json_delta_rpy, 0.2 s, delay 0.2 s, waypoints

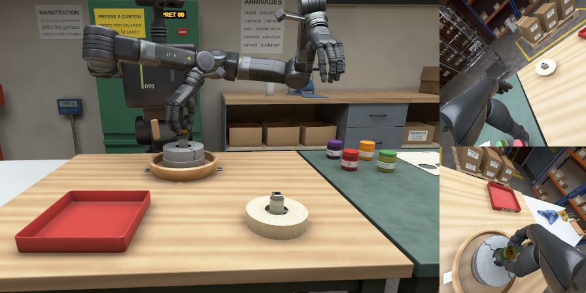R 343 87 140, 0 0 -100, 66 -75 0, 28, tips 15 24 124, 24 66 125, 7 66 126, -10 41 66, -21 40 59. L 452 463 298, 0 0 -100, -100 0 0, 96, tips 15 12 123, 21 -106 124, 4 -106 125, -13 -107 122, -28 -104 102. Camera 1224 105 326, -96 11 -27, 11 99 0

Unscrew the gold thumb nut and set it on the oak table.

{"right": {"position": {"x": -0.7, "y": 0.4, "z": -0.2}, "rotation": {"roll": 0.0, "pitch": 0.1, "yaw": 6.5}, "grip": 0.10, "thumb": {"thumb_x": 1.1, "thumb_y": 13.3, "thumb_z": -3.3}, "index": {"index_x": -0.9, "index_y": -5.6, "index_z": -2.2}, "middle": {"middle_x": -1.0, "middle_y": -6.7, "middle_z": -2.1}, "ring": {"ring_x": 0.0, "ring_y": 0.0, "ring_z": -2.5}, "little": {"little_x": 0.0, "little_y": 0.0, "little_z": -3.0}}, "left": {"position": {"x": -0.3, "y": 0.1, "z": 0.1}, "rotation": {"roll": -0.1, "pitch": 0.1, "yaw": 0.1}}}
